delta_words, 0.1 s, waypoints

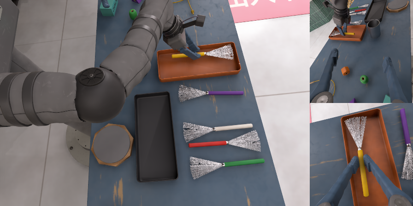R 84 639 449, 50 86 2, 2 0 -100, 13. L -187 520 649, 48 56 -68, -86 44 -25, 124. Camera 1484, -10 93 37, 99 11 0

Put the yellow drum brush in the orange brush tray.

R left 1 down 19 tipaway 0 close 12 L right 0
